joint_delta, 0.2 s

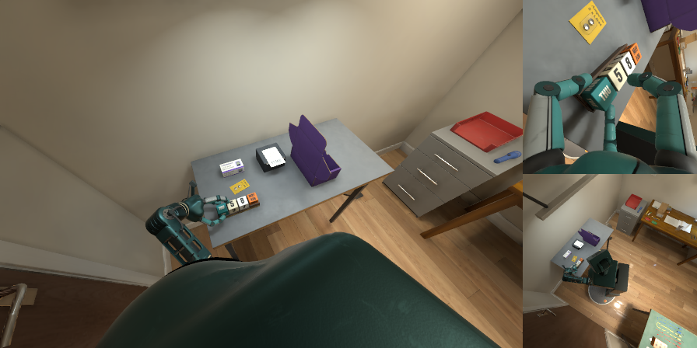R joints -5 10 108 -39 -92 149, 418 -149 861, -29 -75 -59, -92 4 39, 62, tips 0 -39 152, 33 19 152, -34 20 152. Torso joints 632. Base. Head -44 54. Camera 83 -51 1518, 42 -41 -81, -69 -72 0

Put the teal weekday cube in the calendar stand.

R500502504500495496501t500499500i501501500m500500500 B500500500
